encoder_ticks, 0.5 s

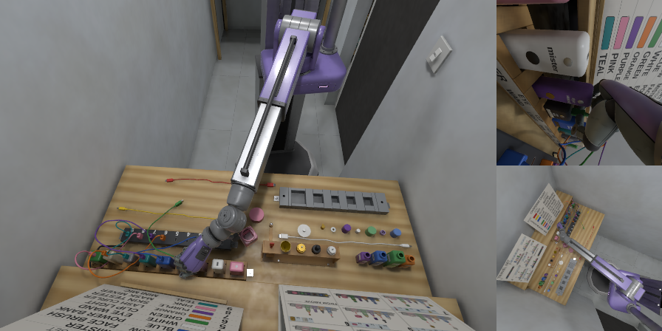R joints 25 76 258 -64 -36 14, 772 -487 94, -19 -78 -60, 96 -28 7, 0, tips 15 37 104, 19 58 104, 7 32 70, -8 29 64, -17 31 56. Torso joints 692. Base. Camera 961 -273 891, -55 4 -83, 9 100 -2
2337,2918,258,1315,1638,2211,0,15,37,104,19,58,104,7,32,70,-8,29,64,-17,31,56,692,0,0,2048

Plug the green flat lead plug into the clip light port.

2337,2918,257,1313,1638,2212,9,17,27,105,17,69,105,7,35,83,-9,30,73,-18,32,66,692,0,0,2048
